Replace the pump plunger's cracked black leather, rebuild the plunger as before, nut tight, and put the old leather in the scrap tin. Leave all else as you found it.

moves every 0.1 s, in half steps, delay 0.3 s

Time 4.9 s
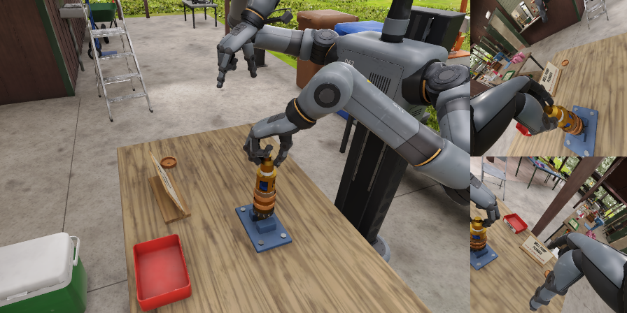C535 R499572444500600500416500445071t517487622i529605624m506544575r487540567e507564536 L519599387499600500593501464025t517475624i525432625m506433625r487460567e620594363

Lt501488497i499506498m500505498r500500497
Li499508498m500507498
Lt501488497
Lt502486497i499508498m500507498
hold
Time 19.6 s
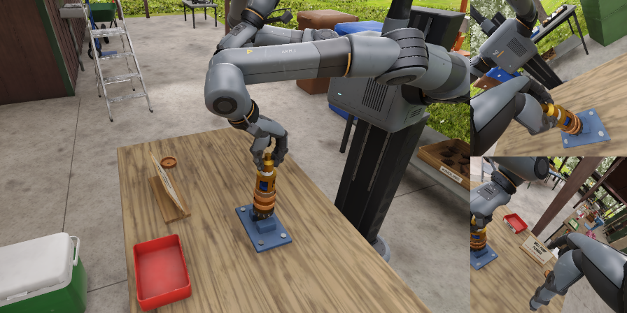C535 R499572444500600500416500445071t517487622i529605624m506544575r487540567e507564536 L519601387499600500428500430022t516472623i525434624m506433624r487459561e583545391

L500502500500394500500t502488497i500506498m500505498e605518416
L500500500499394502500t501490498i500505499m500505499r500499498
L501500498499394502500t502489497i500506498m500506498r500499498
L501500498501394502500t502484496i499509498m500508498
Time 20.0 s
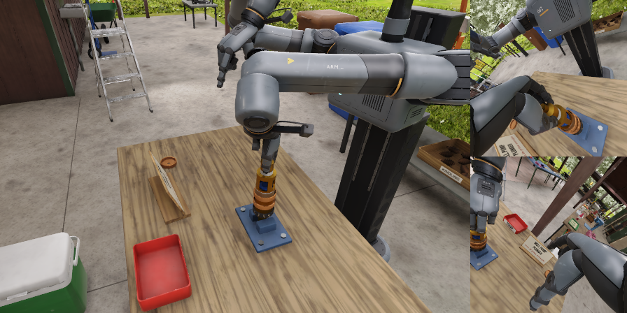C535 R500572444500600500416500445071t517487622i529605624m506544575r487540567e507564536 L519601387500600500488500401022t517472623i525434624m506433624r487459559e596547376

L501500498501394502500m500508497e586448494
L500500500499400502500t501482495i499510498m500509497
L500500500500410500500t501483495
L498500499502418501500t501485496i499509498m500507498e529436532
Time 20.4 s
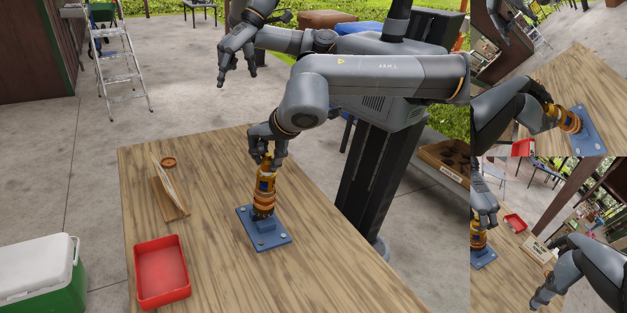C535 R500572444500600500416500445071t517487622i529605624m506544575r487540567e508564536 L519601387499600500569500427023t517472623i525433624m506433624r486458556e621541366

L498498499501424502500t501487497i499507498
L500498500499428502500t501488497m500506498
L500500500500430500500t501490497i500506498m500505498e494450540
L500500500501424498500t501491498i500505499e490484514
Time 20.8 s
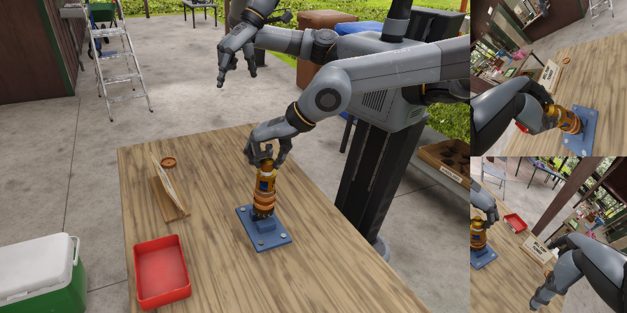C535 R499572444500600500416500445071t517487622i529605624m506544575r487540567e507565536 L519601388499600500598501481023t517473623i525434625m506433624r486458556e628527373

L500500500500416500500e484516490
L500498500499408502500t502488497i500507498m500507498e467520491
L498498499500402500500t502486497
L498498499500396500500t502487497
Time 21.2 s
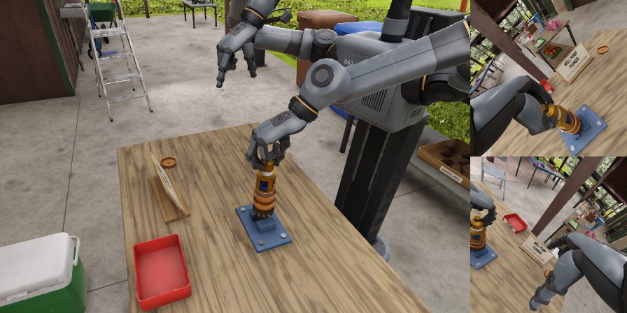C535 R499572444500600500416500445071t517487622i529605624m506544575r487540567e507564536 L519601388500600500593500536023t516473623i525433625m506432624r486458556e626522377

L498498499500394500500e419480555
L498498499500394500500m500506498
L500498500500394500500e418498559
L500498500500394500500t501488497i500506499m500505498
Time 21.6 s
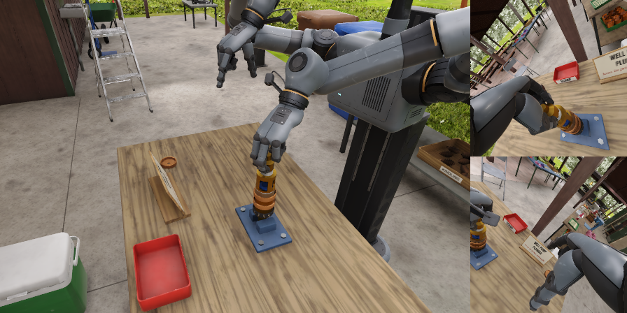C535 R499572444500600500416500445071t517487622i529605624m506544575r487540567e507564536 L519601388499600501552500586023t517473623i525434624m506433624r486458556e617522380

L501498498500394500500t501489497i500505499e423520554
L501498498500396500500e430526554
L500498500500396500500t501490498
L500498500500408500500t501494499i500503499m500503499
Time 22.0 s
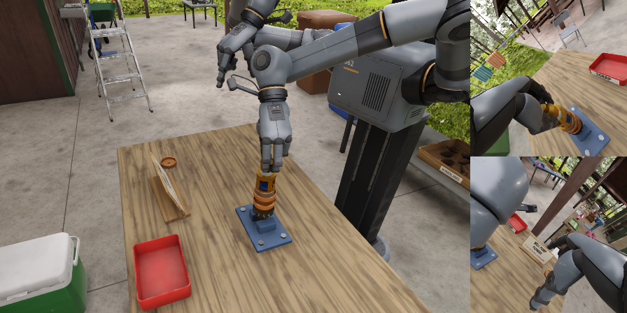C535 R499572444500600500416500445071t517487622i529605624m506544575r487540567e507564536 L519601387499600501466499594023t517473623i525434625m506433624r486458556e595523395

L500498500500440500500t500499500i500501500m500501500
L500498500500474500500t500501500i500499500m500499500
L502498501500502500500t500502500i500499500m500499500
L502498501500530500500t500502500i500498500m500498500e513480499
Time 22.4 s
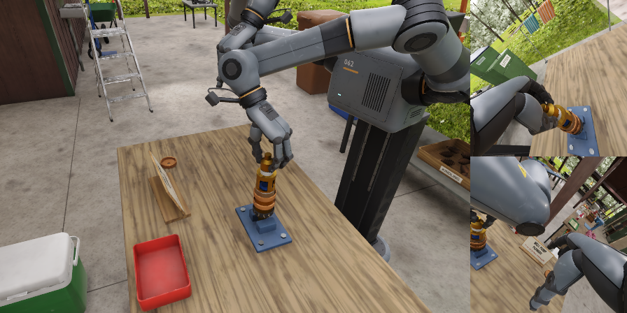C535 R499572443500600500416500445071t517487622i529605624m506544575r487540567e507565535 L519601387499600500417499556024t516474624i525433625m506432624r486458556e585530401

L500498500500566500500t500503500i500497500m500498500
L500498500500594500500t500506500i501493500m500494500r500501503
L502500501500604500500m500495500r500502506
L504500501500606500500r500502508e572462463
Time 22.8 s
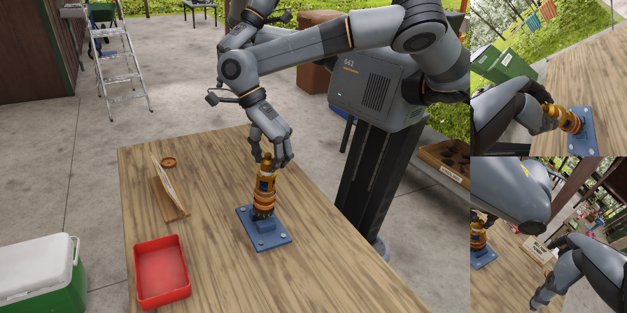C535 R499572444500600500416500445071t517487622i529605624m506544575r487540567e507564536 L519601387499600501431499572029t516476624i526431625m506430625r486458556e588527400

L502500501499606502500i500499500r500501506
L501500502499604502500t501501500r500500504
L502500501500604500500r500500503e584498442
L502500499500606500500
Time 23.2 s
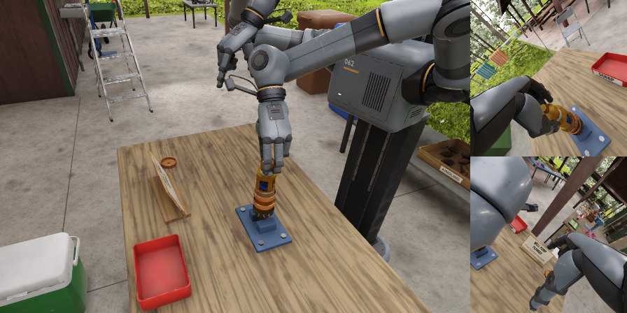C535 R499572444500600500416500445071t517487622i529605624m506544575r487540567e507564536 L519601387499600500501500600039t516481624i526425625m506425625r487460564e602519392

L502500499502606501500e584520442
L502502499502602501500
L502502499502596501500
L501502496499590502500e543528470
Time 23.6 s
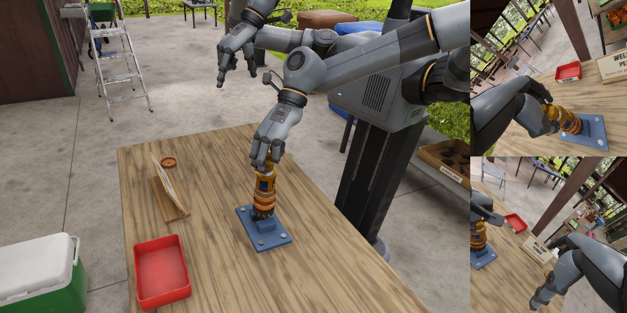C535 R499572444500600500416500445071t517487622i529605624m506544575r487540567e507564536 L519601388500600500572500570040t517482624i526425625m506425625r487460567e620521380

L499500496501586502500
L497498495502580501500e515548467
L499500496500578500500e504574455
L502502494498580499500e492586454
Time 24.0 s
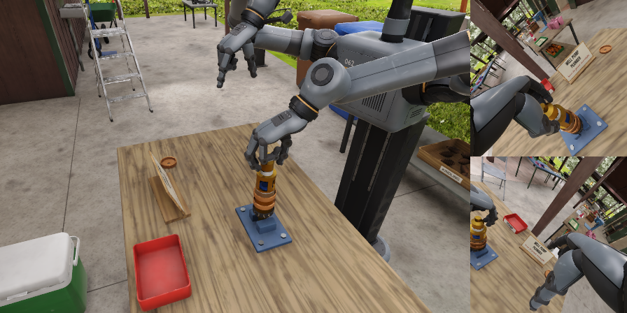C535 R499572444500600500416500445071t517487622i529605624m506544575r487540567e507564536 L519601388499600500600501508040t517482624i526425625m506425625r487460567e629527373

L501502496500584500500e475588462
L501502498500592500500
L501502498500600500500
L498500501501606498500
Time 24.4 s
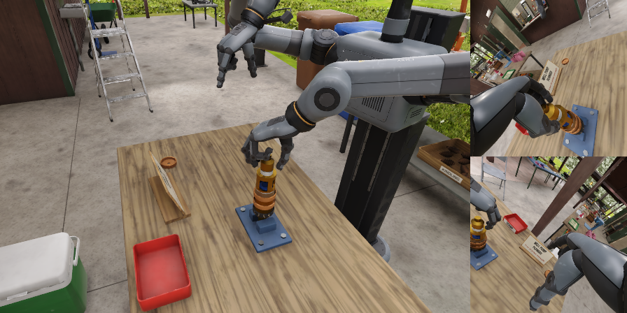C535 R499572443500600500416500445071t517487622i529605624m506544575r487540567e507564536 L519600387499600500587501451040t517482624i526425625m506425625r487460567e628544364

L498502501499606498500
L498502501498606499500e397528537
L500500500498606499500
L499498502499608498500e398506566
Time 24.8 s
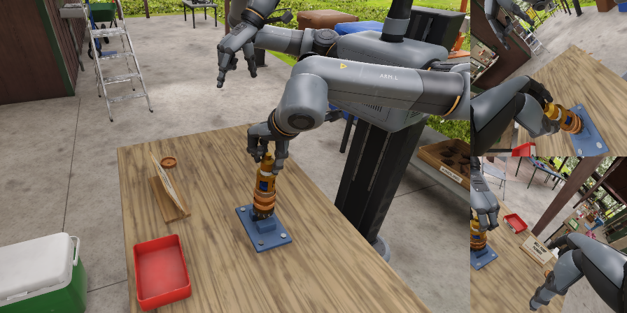C535 R499572444500600500416500445071t517487622i529605624m506544575r487540567e507564536 L519600387499600501530501405040t517482624i526425625m506425625r487460567e611555365

L499500502497606497500
L499500504496590499500e427486565
L499502502496570499500e445454566
L502498501496560499500e455430577
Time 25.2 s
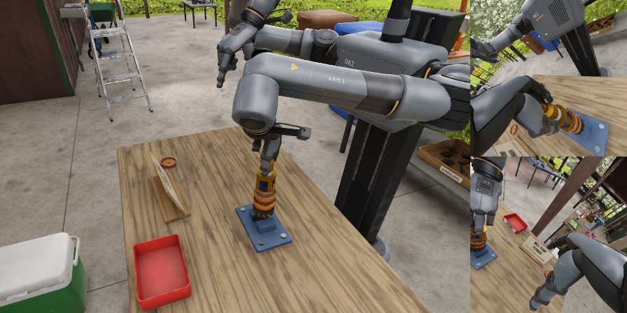C535 R499572444500600500416500445071t517487622i529605624m506544575r487540567e507564536 L519601387498600502454501411040t517482624i526425625m506425625r487460567e591558377

L502494499496554499500t500497500i500503500m500503500e458434586
L501494498496542499500t500495500i499505500m500505500e468454572
L499496498498528501500t500495500i500505500m500505500e481474547
L499500496500514500500t500495500i499505500m500505500
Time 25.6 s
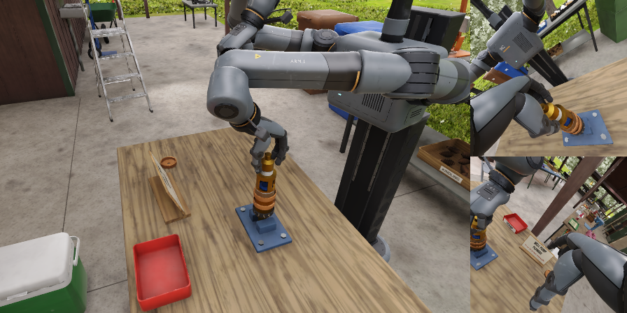C535 R499572444500600500416500445071t517487622i529605624m506544575r487540567e507564536 L519601388499600502419500442039t517481624i526426625m506426625r487460567e581546392

Lt500496500i500505500m500505500
Lt500499500i500501500m500501500
Lt500490497i500506498m500504498r500500499
Lt502479493i499511496m500509496r500500497
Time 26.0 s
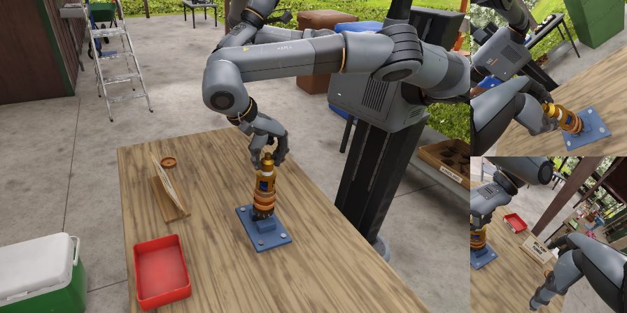C535 R499572444500600500416500445071t517487622i529605624m506544575r487540567e507565536 L519601387499600501412500453027t517475624i525431625m506432625r487460567e579544399

L500500500500490500500t503472490i499515496m500513495
L502498501500476500500t503470489i499516495m500514495r500500497e511500480
L502500501499444502500t504470488i499517495m500514494r500500497e527506447
L502500501500412500500t504472489i499516495m500512495r500500497e552508423
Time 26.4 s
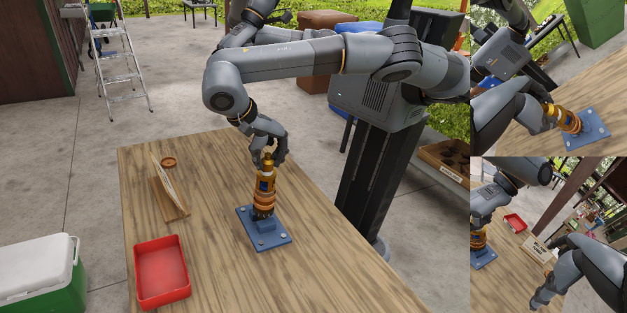C535 R499572444500600500416500445071t517487622i529605624m506544575r487540567e507565536 L519601387499600501413500451022t517472623i525433624m506434624r487460564e579544398

L502500499500398500500t504476491i499513496m500510496r500500497e572510408
L502500499500394500500t504479493i499511497m500508497r500500497e590512404
L502500501500394500500t503483495i499509498m500507498e603518409
L502500501500394500500t503486496i499508498m500506498r500499497e606520423
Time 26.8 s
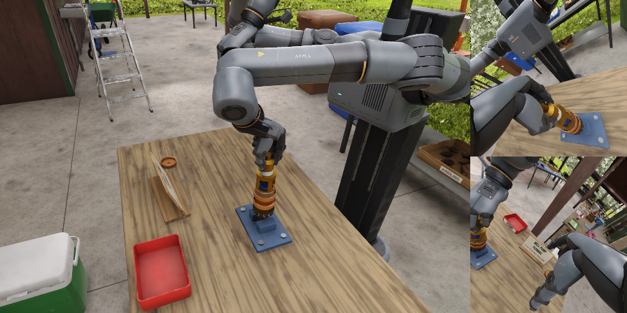C535 R499572444500600500416500445071t517487622i529605624m506544575r487540567e507564536 L519601387499600500452500412022t516472623i525433624m506434624r487460561e588545384

L500500500499394502500t503487497m500505498
L500500500499394502500t502489497i499508498
L500500500499394502500t502487497r500499499
L500500500501396502500t502485496i499510498m500506498r500498499e581446501
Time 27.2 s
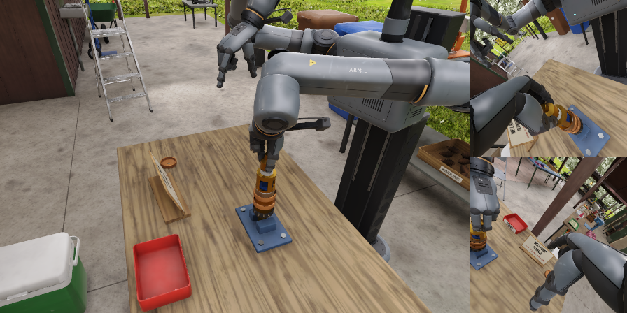C535 R499572444500600500416500445071t517487622i529605624m506544575r487540567e507564536 L519600387500600500519500402022t517472623i525432625m506434624r487459558e604548370

L502498501501406502500t502484495i499510497
L502498501499416502500t502481495i499513497m500509498
L499498502500422500500t502482495e523440531
L499498502500426500500t502483495i499512497m500508497
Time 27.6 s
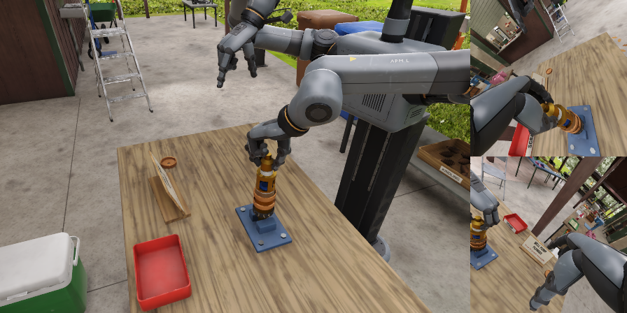C535 R500572444500600500416500445071t517487622i529605624m506544575r487540567e507564536 L519600387500600500582501443023t517472623i525432625m506434624r486457556e623540366

L499498502500428500500t502484496i499510498m500506498
L499498502500422500500t502487497i499508498m500505498e496488507
L499498502500412500500t502490498i499507499m500504499
L500498500499404502500t503493499i500505499m500503499
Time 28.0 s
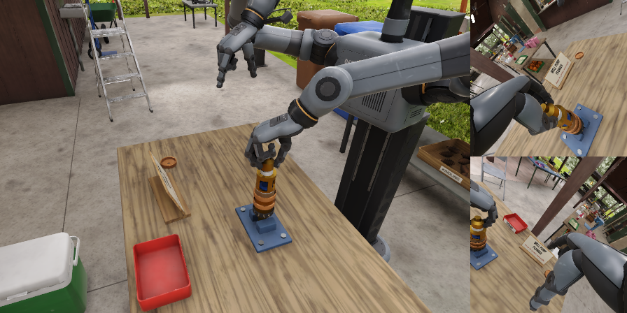C535 R499572444500600500416500445071t517487622i529605624m506544575r487540567e507564536 L519601387500600500600500503022t516473623i525433625m506435624r486457556e629526374

L499498502500400500500t502495499i500504499m500502499
L498498501500396500500t501496499m500501499r500501501
L498498501500394500500t501497500i500503499m500501500r500501502e417478554
L498498501500392500500t502496499i500503499r500501503
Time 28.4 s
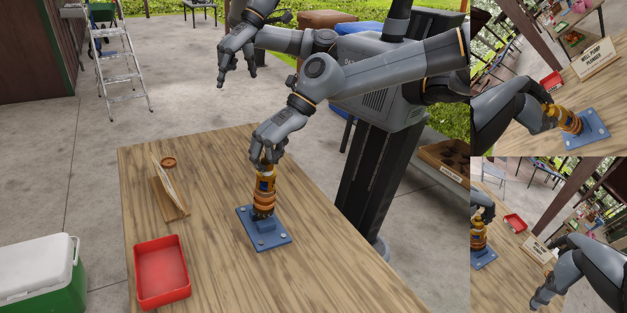C535 R499572443500600500416500445071t517487622i529605624m506544575r487540567e507564536 L519601387499600501576500565024t517474624i525432625m506434624r486457556e622524377

L498498501500392500500t502492499i500505499m500502500
L498498501501394498500t502491498i500504499m500502499r500500501e416510558
L498498499501394498500t502492498r500500499
L498498499501394498500t502493498e425524557
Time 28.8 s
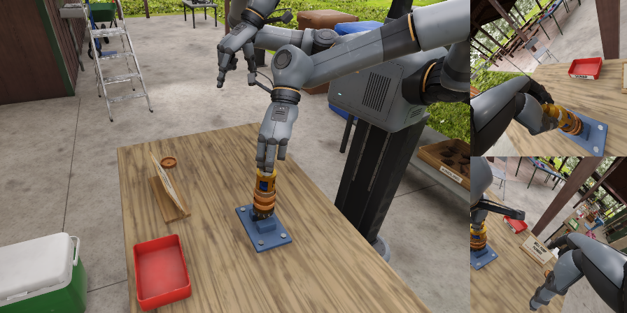C535 R499572444500600500416500445071t517487622i529605624m506544575r487540567e507564536 L519600387498600501517500598025t517475624i525433625m506434625r487458558e609521385

L498500499501394498500i500503499
L500498500501404498500t502496500i500502500m500501500
L499500502502434501500t501499500i500501500m500501500r500500501
L500500500502468501500t500501500i500499500m500499500
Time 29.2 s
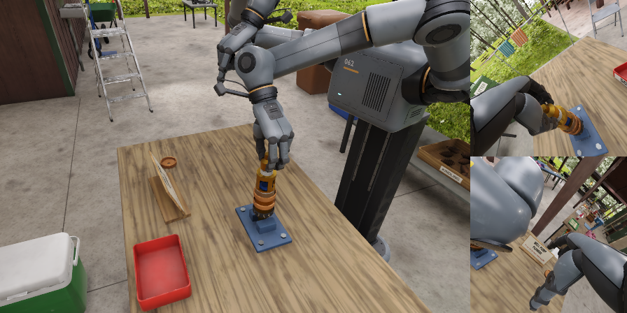C535 R499572444500600500416500445071t517487622i529605624m506544575r487540567e507564536 L519600387499600500436500576024t516475623i525433625m506434624r487458558e589526399

L502500501502496499500t500502500i500499500
L499500502502524499500t500502500i500498500m500498500e510488501
L499500502502564501500t500502500i500497500m500497500
L501500502500592500500t500506500i501493500m500493500r500501502
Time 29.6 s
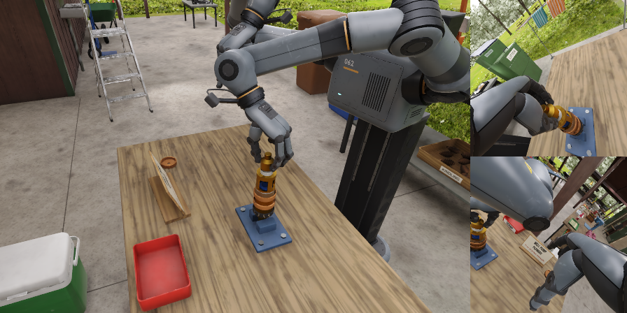C535 R499572443500600500416500445071t517487622i529605624m506544575r487540567e507564536 L519600387499600500416499554027t516477624i525432625m506433625r487458559e585531400

L501500502500604500500t501505500m500493500r500501504e562458469
L501500502500606500500t501503500r500501505
L502500501500604500500m500498500r500501505
L502500501500604500500e582484447
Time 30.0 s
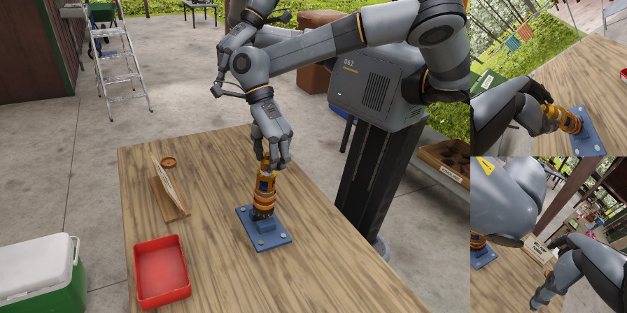C535 R499572444500600500416500445071t517487622i529605624m506544575r487540567e507564536 L519600387499600500452500588035t516480624i526428625m506428625r487459560e591525398

L502500501502604501500r500500502
L504500501502604501500m500501500r500500501e586510442
L504502499500604500500r500500501
L502502499500604500500e576528448
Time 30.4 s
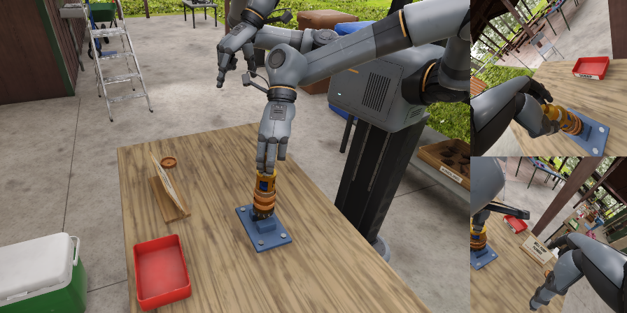C535 R499572444500600500416500445071t517487622i529605624m506544575r487540567e507564536 L519600388500600500538500593040t517482624i526425625m506424625r487460566e611520385

L501502496502600501500
L500500494502594501500
L500500494502586501500
L497500495502580501500e515546469
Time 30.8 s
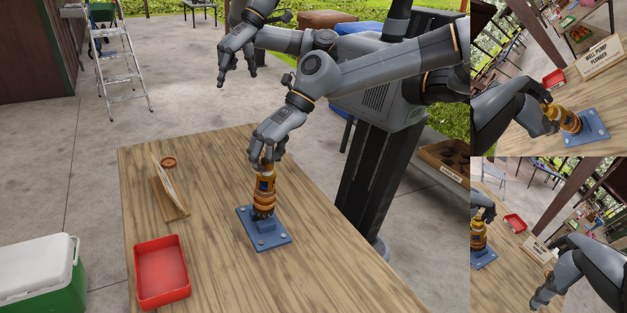C535 R499572444500600500416500445071t517487622i529605624m506544575r487540567e507564536 L519600388500600500592500540040t517482624i526425625m506425625r487460566e626525375

L499502498500578500500e503568459
L499504496500580500500e490582458
L500502494500584500500e476586465
L501500496500592500500
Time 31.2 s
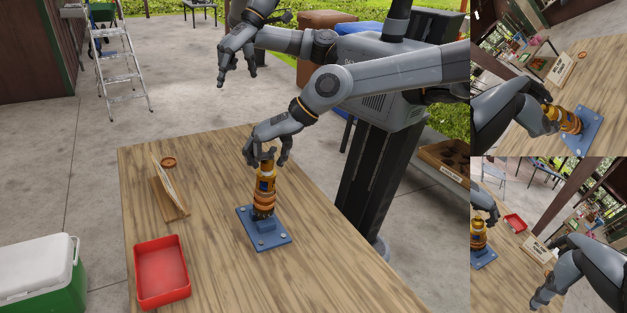C535 R499572444500600500416500445071t517487622i529605624m506544575r487540567e507564536 L519600388500600500598500480040t517482624i526425625m506425625r487460566e630535368

L501500498501600498500
L499500502501606498500
L498502501501606498500
L498502501501606498500
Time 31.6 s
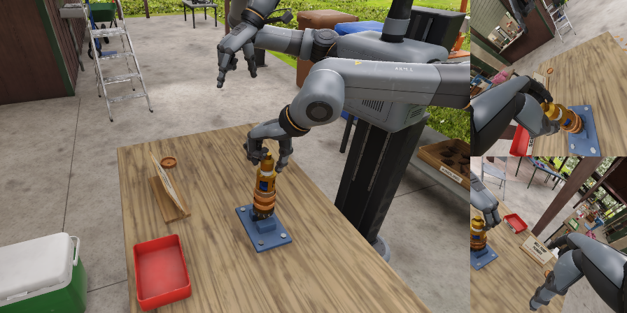C535 R500572443500600500416500445071t517487622i529605624m506544575r487540567e507564536 L519600387499600500564501423040t517482624i526425625m506425625r487460566e621550363

L499502502498606499500e393516550
L501502502498606499500e399502562
L499500502496606499500
L499500502497590497500e426484569
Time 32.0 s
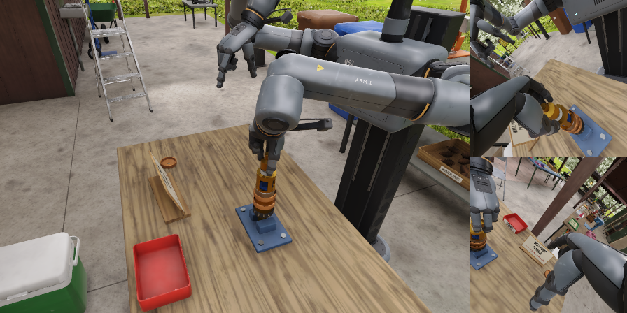C535 R499572443500600500416500445071t517487622i529605624m506544575r487540567e507564536 L519600387498600502501502400040t517482624i526425625m506425625r487460566e606557367

L499500502497570497500e445448572
L502498501496560499500e454428579
L502496499496554499500t500497500i500504500m500503500e460434587
L501494498498542501500t500495500i499506500m500506500e469454570
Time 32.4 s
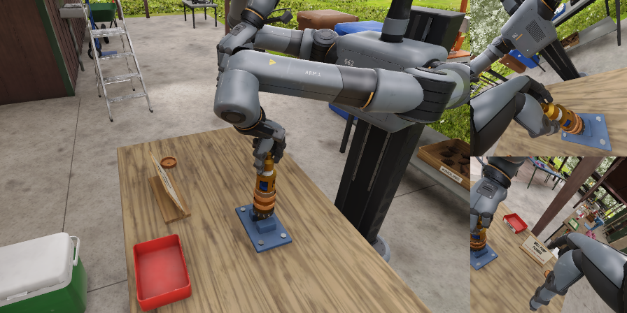C535 R499572444500600500416500445071t517487622i529605624m506544575r487540567e507564536 L519601388499600502432501427040t517482624i526425625m506425625r487460566e585553384

L499496498498528501500t500495500e481476549
L501500496498514499500t500495500i499506500m500506500
Lt500496500
L501500498t500500499i500502500m500501500
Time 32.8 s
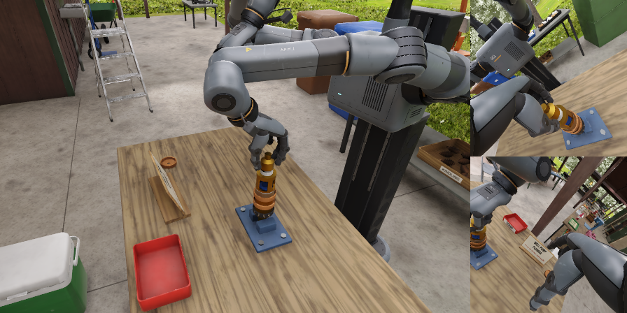C535 R499572444500600500416500445071t517487622i529605624m506544575r487540567e507564536 L519601388499600501413499451031t517478624i526430625m506430625r487460566e579543398

L500500500500500500500t501492498i500505498m500504498r500500499
Lt502482495i499510497m500509496r500500497
L500500500500490500500t502477493i499512496m500511495
L500498500500476500500t501481494i499510497m500510496r500500497e509504482
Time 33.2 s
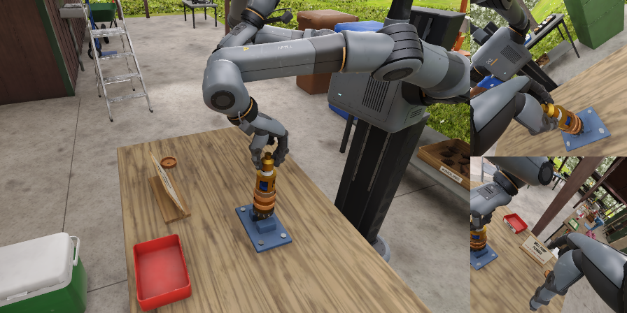C535 R499572444500600500416500445071t517487622i529605624m506544575r487540567e507564536 L519600387499600501412500453026t517475623i525433625m506432625r487460566e579543399

L500500500500444500500r500500497e526510451
L502500501500412500500t502483495e550508422
L502500499500396500500t502484496i499509498m500509497r500500497e572506408
L501500498502394501500e589510406
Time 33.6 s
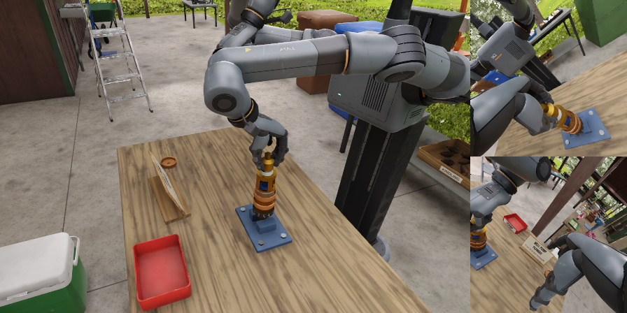C535 R499572444500600500416500445071t517487622i529605624m506544575r487540567e507564536 L519601387499600500423500436022t517472623i525434624m506433624r487460563e581544394

L501500498502394501500t502483495i499509497r500500497e601518409
L501500498500394500500e606518421
L501500498499394502500
L501498498499394502500t501485496i499509498r500499499
